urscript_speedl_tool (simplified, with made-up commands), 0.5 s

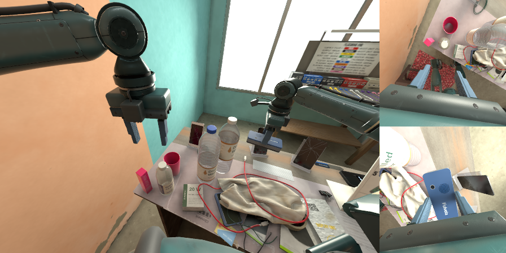R 321 354 410, -1 100 0, 47 0 88, 57. L -98 208 235, 0 100 -1, 100 0 -10, 60. Base. Head -14 36. Camera 531, 0 59 81, 100 0 0

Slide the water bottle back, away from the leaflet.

right: speedl(in_tool([0.000, 0.000, 0.000, 0.00, 0.00, 0.00]), a=5)
right: rq_move(151)
left: speedl(in_tool([0.000, 0.000, 0.000, 0.00, 0.00, 0.00]), a=5)
left: rq_move(115)
set_base([-0.003, 0.001, -0.001])
set_head([0.00, 0.00])
